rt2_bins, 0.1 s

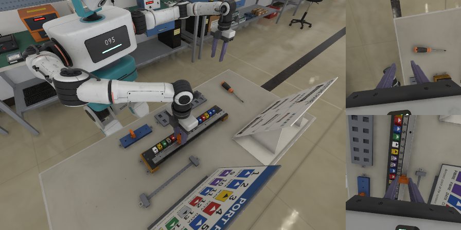R 570 -49 106, 0 0 -100, 97 -22 0, 33. L 420 513 183, 0 0 -100, 98 -22 0, 54. Base. Camera 778 -339 679, -42 49 -76, 77 63 -1

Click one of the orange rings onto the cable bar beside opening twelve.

0 128 128 124 128 128 128 254 128 128 128 128 128 128 148 128 128 128
